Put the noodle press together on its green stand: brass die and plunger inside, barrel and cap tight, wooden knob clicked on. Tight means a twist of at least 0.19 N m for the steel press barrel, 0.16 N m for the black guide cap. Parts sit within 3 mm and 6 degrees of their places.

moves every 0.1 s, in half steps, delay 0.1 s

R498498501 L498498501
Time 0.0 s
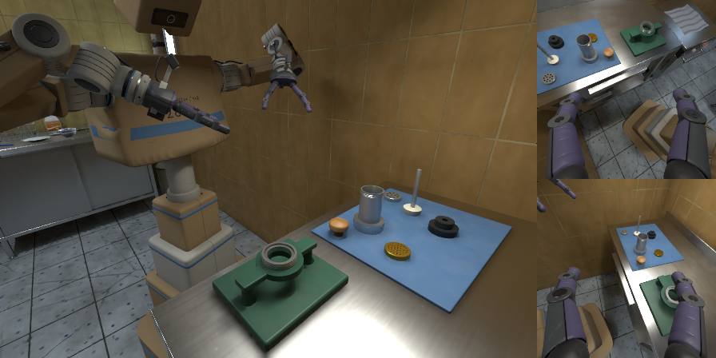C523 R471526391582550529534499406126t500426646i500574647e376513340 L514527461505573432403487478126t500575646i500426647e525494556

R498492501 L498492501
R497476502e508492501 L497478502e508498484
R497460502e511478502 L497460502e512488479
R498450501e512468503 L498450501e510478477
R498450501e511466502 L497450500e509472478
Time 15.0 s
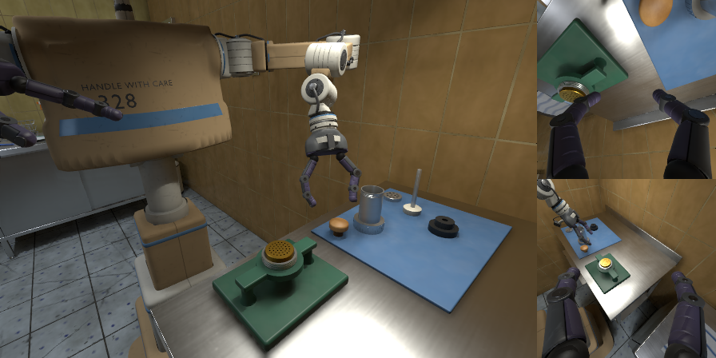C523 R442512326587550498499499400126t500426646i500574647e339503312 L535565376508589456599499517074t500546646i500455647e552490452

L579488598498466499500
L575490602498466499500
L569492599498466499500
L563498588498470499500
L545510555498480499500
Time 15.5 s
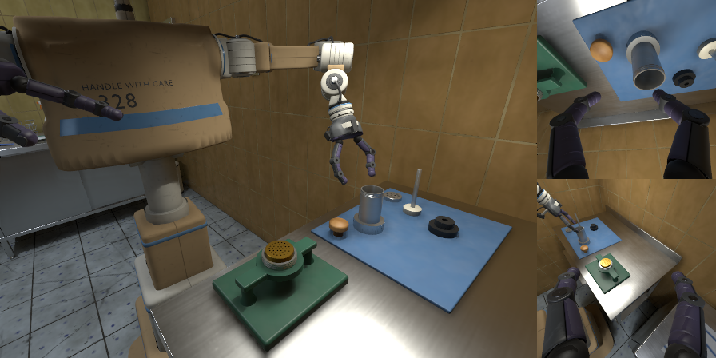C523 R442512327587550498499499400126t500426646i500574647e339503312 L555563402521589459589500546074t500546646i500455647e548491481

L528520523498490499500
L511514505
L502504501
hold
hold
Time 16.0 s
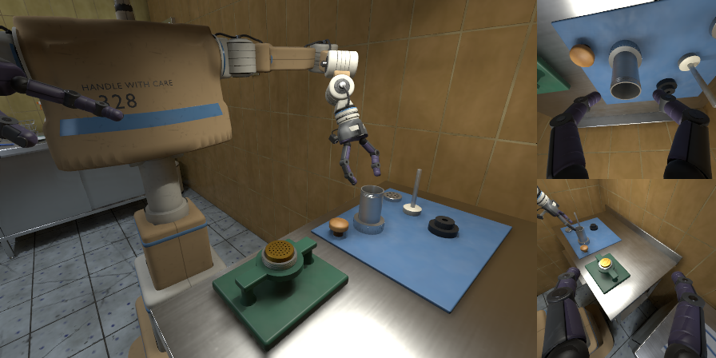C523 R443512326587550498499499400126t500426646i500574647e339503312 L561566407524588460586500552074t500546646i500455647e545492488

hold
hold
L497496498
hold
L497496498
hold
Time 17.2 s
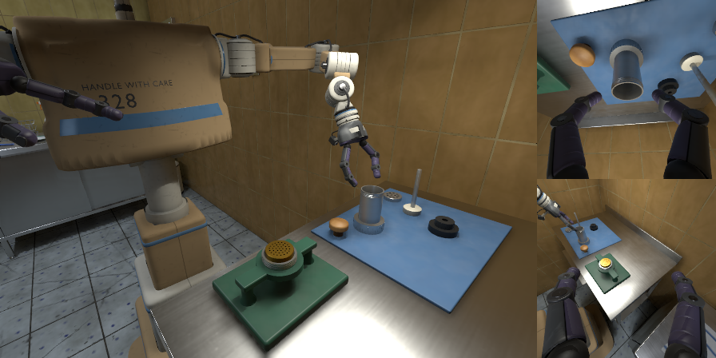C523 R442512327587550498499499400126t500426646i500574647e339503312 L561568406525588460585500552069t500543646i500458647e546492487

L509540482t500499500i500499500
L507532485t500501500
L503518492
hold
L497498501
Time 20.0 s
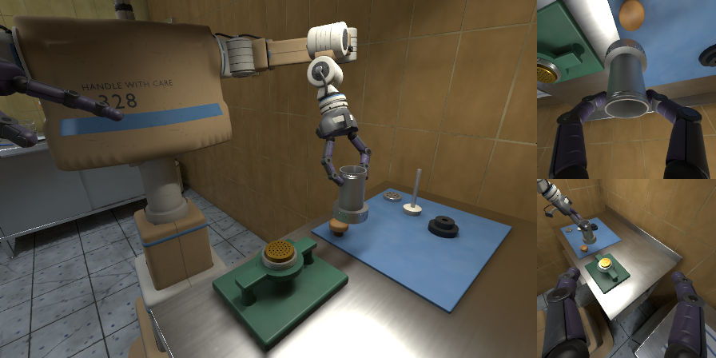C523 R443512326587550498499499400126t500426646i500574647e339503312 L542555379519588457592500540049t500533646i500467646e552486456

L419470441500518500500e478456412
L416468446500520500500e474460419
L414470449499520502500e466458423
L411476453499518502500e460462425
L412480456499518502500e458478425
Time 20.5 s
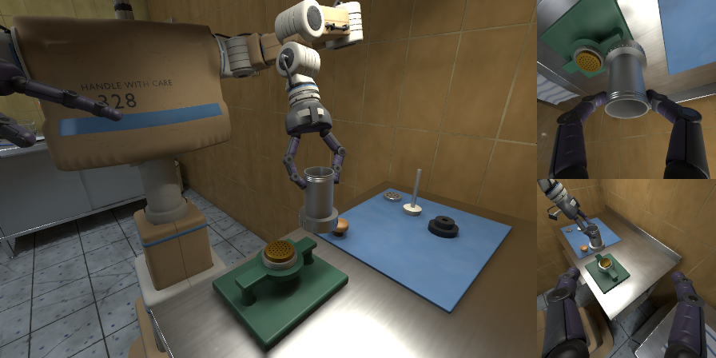C523 R442512326587550498499499400126t500426646i500574647e339503312 L520549362511589455597500523049t500533646i500467646e546476433

L425496461497514501500e464496437
L444514469497510501500e471510448
L466526483e482518465
L484526492500502500500
L493516500
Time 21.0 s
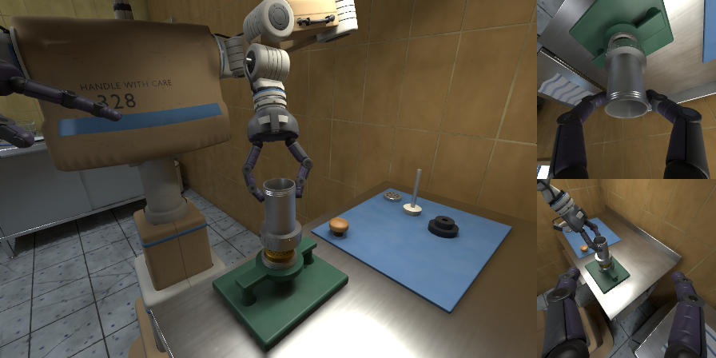C523 R442512326587550498499499400126t500426646i500574647e339503312 L502551352506588453599500513049t500533646i500467646e537474417

hold
hold
hold
hold
hold
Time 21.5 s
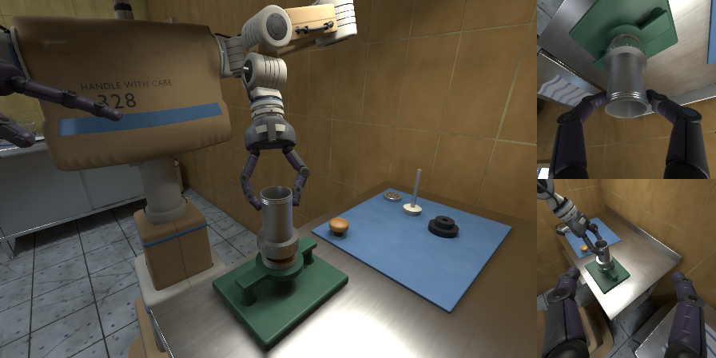C523 R442512326587550498499499400126t500426646i500574647e338503312 L502554352506588454599500512049t500533646i500467646e537476416

L502494504
L503494507
hold
hold
hold
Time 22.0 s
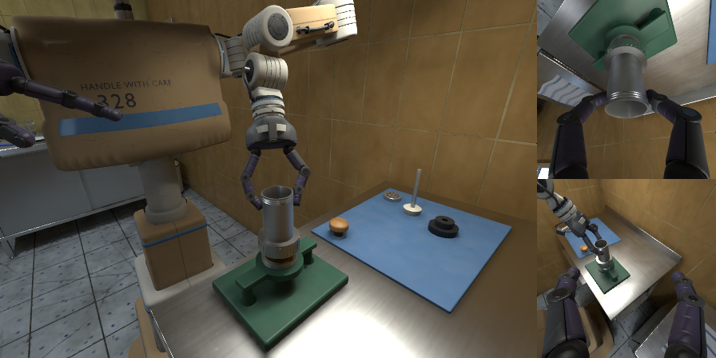C523 R442512326587550498499499400126t500426646i500574647e338503312 L502554352506588454599500512049t500533646i500467646e537476416

L501504503
L501512503
L501516503
L499512502
L498508503
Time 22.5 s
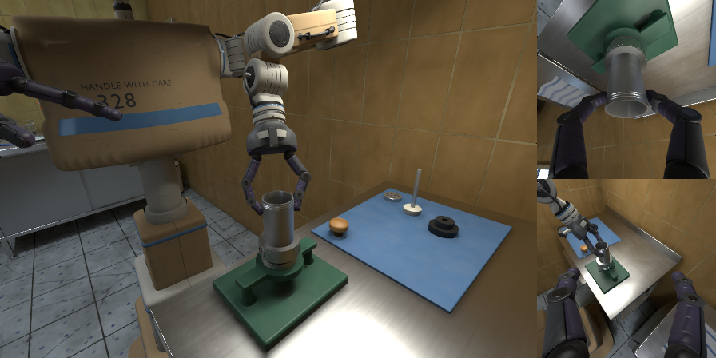C523 R442512326587550498499499400126t500426646i500574647e339503312 L502556352506588454599500512049t500533646i500467646e537478416

L500506504
L500500504
hold
hold
L501496503512540481500
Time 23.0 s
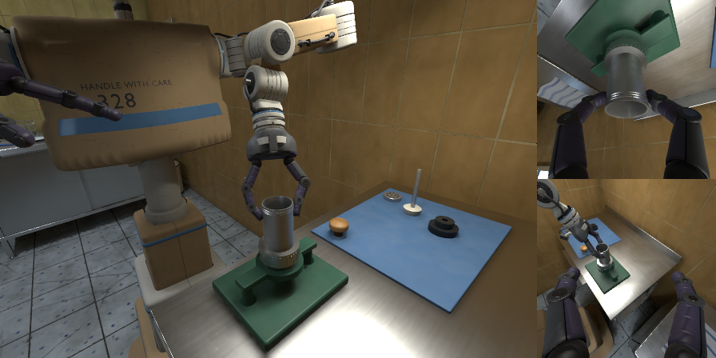C523 R442512326587550498499499400126t500426646i500574647e338503312 L502559352506588454599500512049t500533646i500467646e537480416

L502494501521582464500t500480495i500529492
L502494501524600459500e477472480
L502496501525602461500
L503496499524604463500i500527493
L503496499522606466500
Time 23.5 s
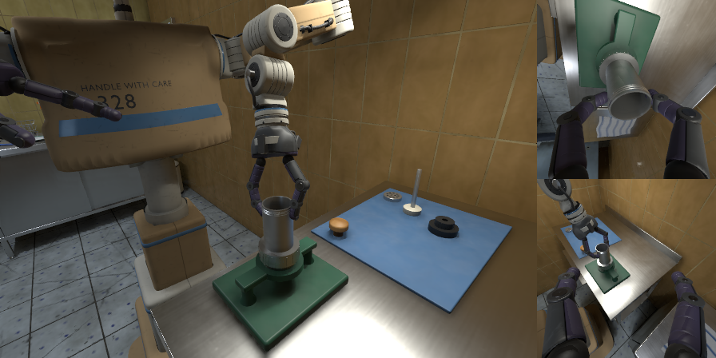C523 R442512326587550498499499400126t500426646i500574647e339503312 L502559352501595469575479438050t500535647i500469645e534475413

L503496499519606470500e462470471
L501496498519608474500
L501498498517608480500
L501498498519608486500
L500498500520612491500
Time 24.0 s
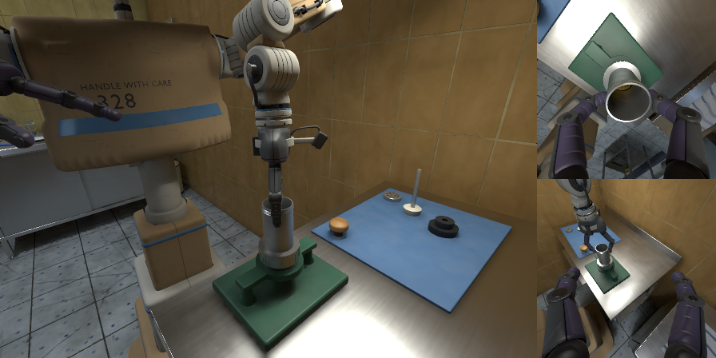C523 R442512326587550498499499400126t500426646i500574647e339503312 L502559351501599489483489402049t500533646i500467646e524468405

L502498501518610495500
L501498503512610496500i500530491e458482480
L502498504505610496500
L502498504501612498500e483490494
L504502505499610497500t500486497i500524494
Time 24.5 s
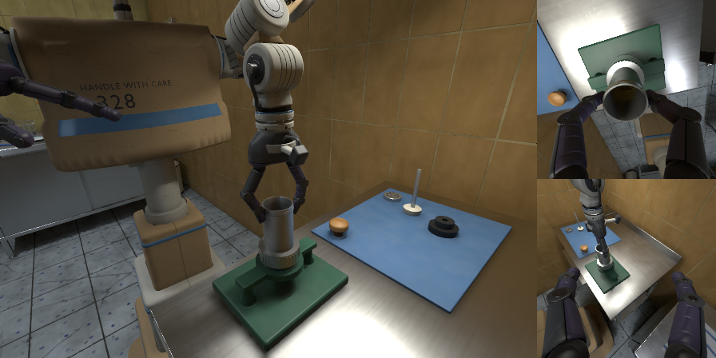C523 R442512326587550498499499400126t500426646i500574647e339503312 L502559351499600500407499463049t500532645i500466647e515463401

L502502504499612497500t500495499i500508498
L502502504499602497500t500501500i500499500
L502500504499564497500t500503500i500496500
L502498504499524497500t500504500i500495500
Lt500508500i500492499
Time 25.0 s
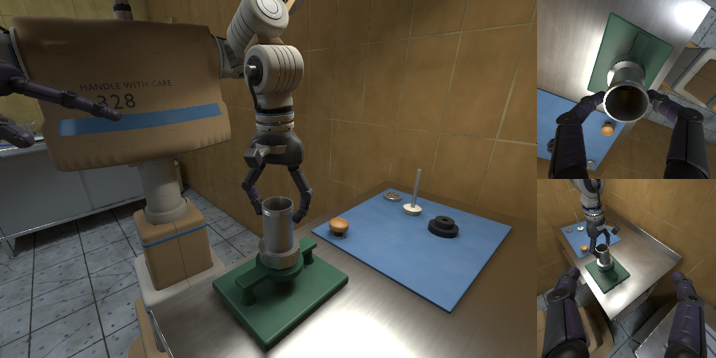C523 R442512326587550498499499400126t500426646i500574647e339503312 L502559351500600500408500540054t500535645i500465647e512460400

Lt500508500i500495499
L498498503t500505501
L498498503500492500500t500501501
L501498503500450500500
L501498503499406502500t500499500
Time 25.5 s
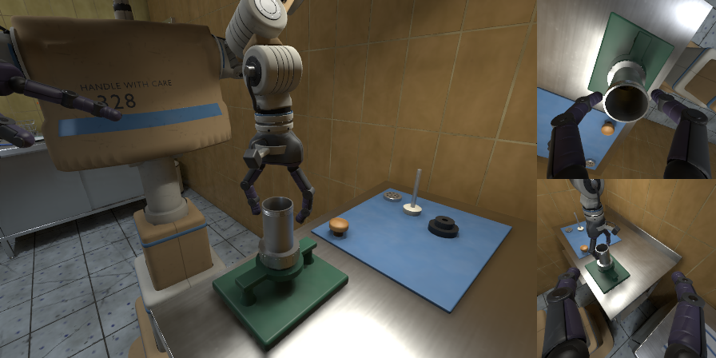C523 R442512326587550498499499400126t500426646i500574647e339503312 L502559351500600500407500536068t500543646i500458646e511460400

L501498503499384502500
L500498504500378500500
L500498504500378500500
L501498503500378500500
L501498503500380500500
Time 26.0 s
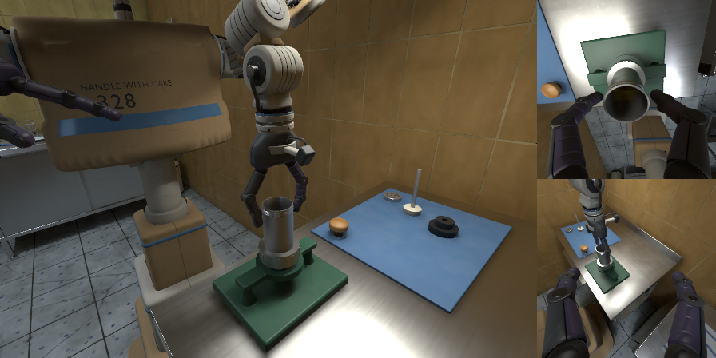C523 R442512326587550498499499400126t500426646i500574647e339503312 L502559351500600500424500434068t500542646i500458646e516466400

L500498504500378500500
L500498504500380500500e502514497
L500498504500380500500
L500498504500380500500e496506495
L502498504500380500500e495500497
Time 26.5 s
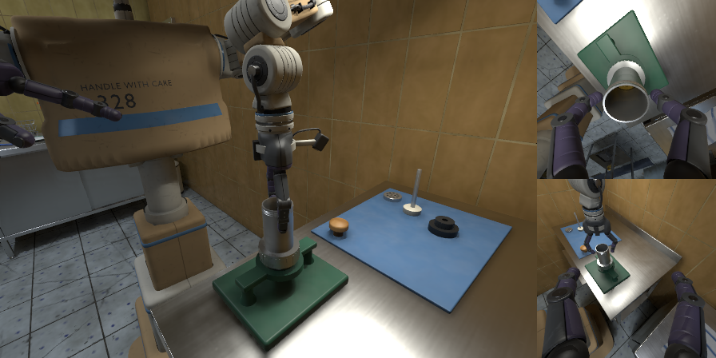C523 R442512326587550498499499400126t500426646i500574647e339503312 L502559351500600500516500401068t500542646i500458646e519471400

L501496503500378500500e495500497
L500498504500380500500e495500497
L500498504500380500500e497502498
L501498503500380500500e497502498
L501498503499378502500e497498498
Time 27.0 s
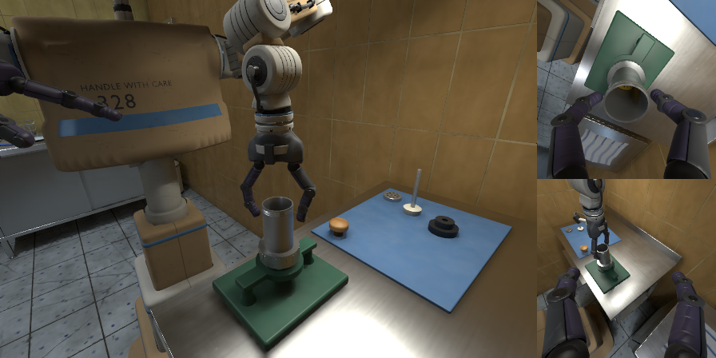C523 R442512326587550498499499400126t500426646i500574647e339503312 L502559351500600500596500471068t500542646i500458646e518471400

L501498503499380502500
L500498504500378500500e498502499
L501498506500380500500t500495500i500505500
L500496504500380500500e497500498
L501498503500378500500t500495500i500505500e495500497
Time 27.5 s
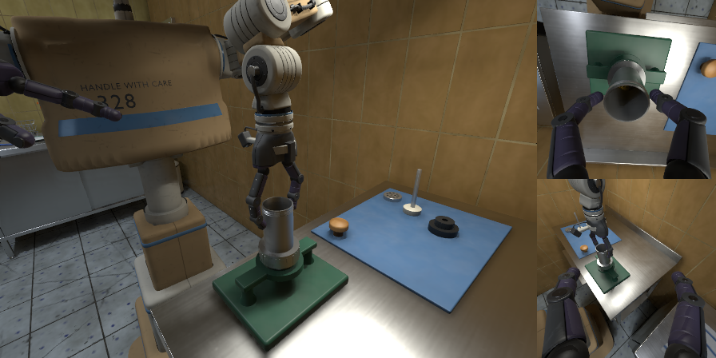C523 R442512326587550498499499400126t500426646i500574647e339503312 L502559351500600500568500573066t500541646i500459646e518471400

L501496503500380500500t500495500i500505500e497500498
L501498506499388502500t500495500i500505500
L501498506497430501500t500500499i500505500
L501498503500474500500t500501500i500501500
Lt500492498i500510498
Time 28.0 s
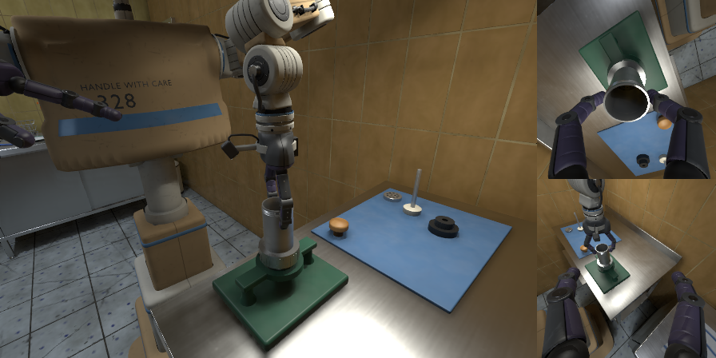C523 R442512326587550498499499400126t500426646i500574647e339503312 L502559351500600499477501597053t500535646i500465647e519472400

L500498504500500500500t500483497i500520495
Lt500478495i500528492
hold
L501498503500508500500i500529492
L501498503500550500500
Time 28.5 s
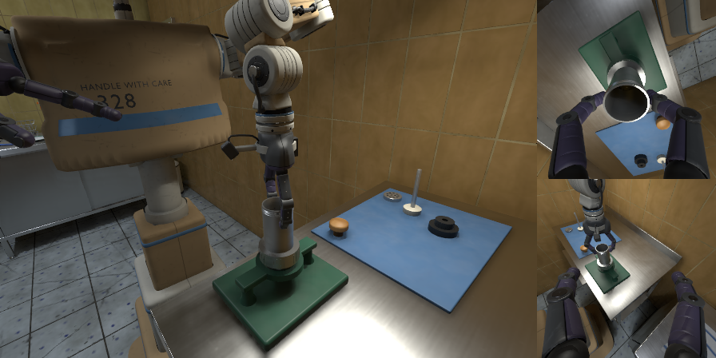C523 R442512326587550498499499400126t500426646i500574647e339503312 L502559351500600500476500597050t500533646i500467646e519473400

L501498503498596499500e488478500
L501498503500618500500
L501498503500622500500
L501498503500622500500
L500498504500620500500e484476499
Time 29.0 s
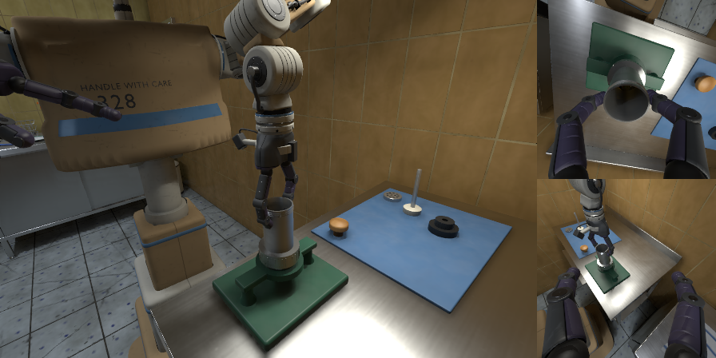C523 R442512326587550498499499400126t500426646i500574647e339503312 L502559351500600500562500579049t500533646i500467646e517468400

L500498504500622500500
L500498504500620500500
L500498504500622500500e494496498
L500498504500618500500
L502498504500620500500e499506497
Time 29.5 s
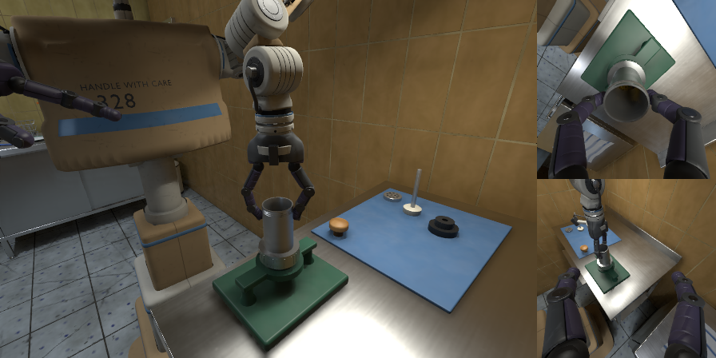C523 R442512326587550498499499400126t500426646i500574647e339503312 L502560351500600500599500489049t500533646i500467646e514463400

L501498503498622499500e502510497
L502498504498620499500e501506498
L502498504500620500500
L502498504500620500500e495500497
L501498503498620499500e502508497
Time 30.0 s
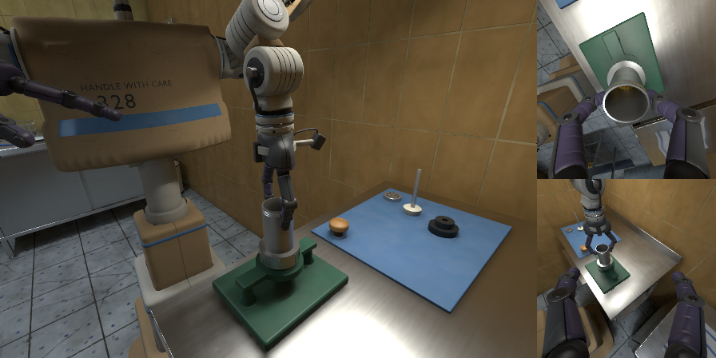C523 R442512326587550498499499400126t500426646i500574647e339503312 L502560351500600500533500406049t500533646i500467646e514463400

L502498504498622499500e500508496
L502498504500622500500e495502497
L502498504500620500500e495502497
L502498504498622499500e499504497
L501498503498620499500e499504497
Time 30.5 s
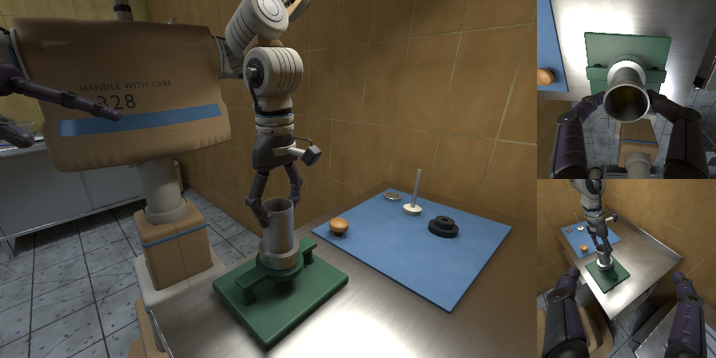C523 R442512326587550498499499400126t500426646i500574647e339503312 L502560351500600500421500438049t500533646i500467646e514463400

L501498503500620500500t500485496i500522494e495500497
L501498503500622500500t500495499i500508499
L501498503500612500500t500501500i500499500
L501498503500570500500t500503500i500497500
Lt500504500i500495500
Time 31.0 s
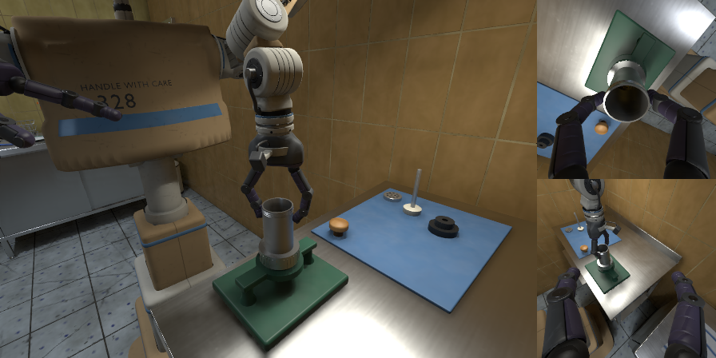C523 R442512326587550498499499400126t500426646i500574647e339503312 L502560351500600500405500530052t500534646i500466647e512461400

Lt500508500i500492500
Lt500506500i500494500
hold
L501496503500492500500
L501496503500450500500
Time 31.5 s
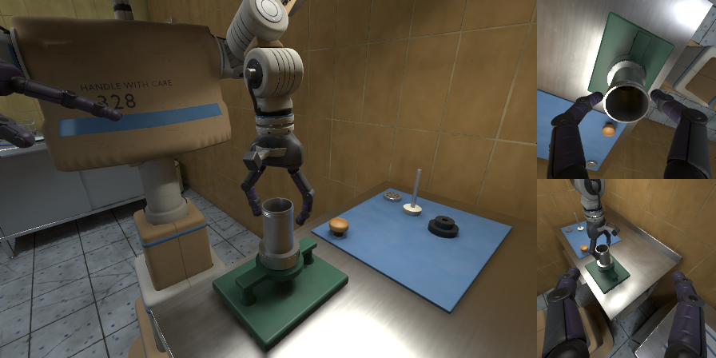C523 R442512326587550498499499400126t500426646i500574647e339503312 L502560351500600500409500541067t500542646i500458647e512461400

L500498504498406499500
L500498504498384499500
L501498503499380502500
L501498503499378502500
L500498504500378500500
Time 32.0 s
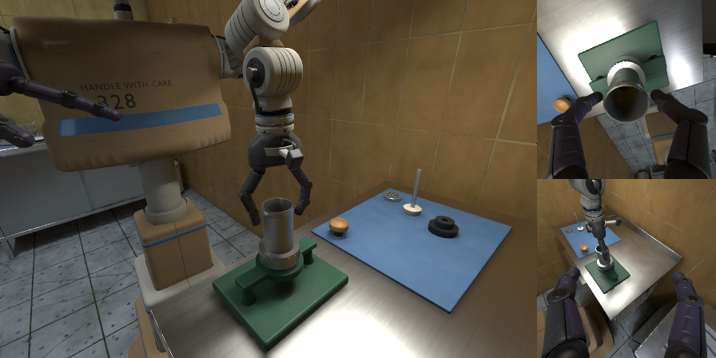C523 R442512326587550498499499400126t500426646i500574647e339503312 L502560351500600499412500453068t500542646i500458646e515465400

L500498504500380500500
L500498504500380500500
L501498503500380500500e502520494
L500498504500378500500e499508497
L500498504500380500500e497502498
